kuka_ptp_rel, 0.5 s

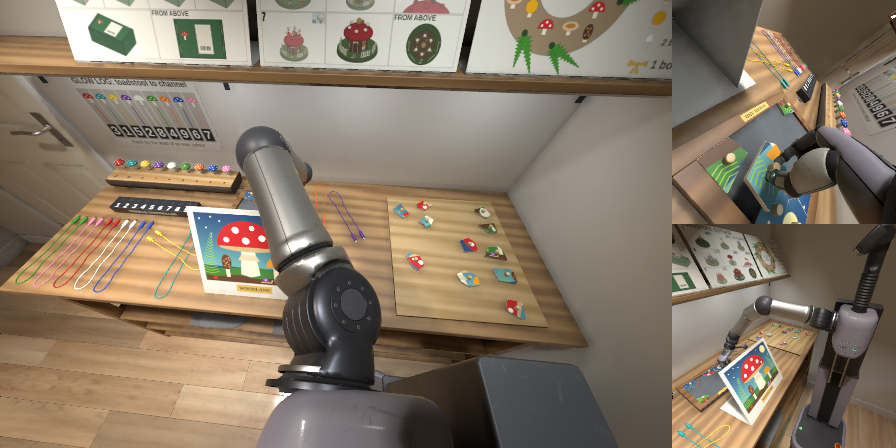R joints 121 53 -50 76 -94 52 55, 306 -600 65, 0 0 -100, 100 -9 0, 1, tips 14 29 104, 13 49 105, 6 37 55, -8 36 48. Torso joints 836. Base. Head -85 52. Camera 54 -78 682, 5 -61 -79, -100 -9 0

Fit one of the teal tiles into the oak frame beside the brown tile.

PTP_REL {A1 0.13, A2 0.04, A3 -0.15, A4 0.10, A5 0.05, A6 0.10, A7 -0.15}
GRIP(0.2)
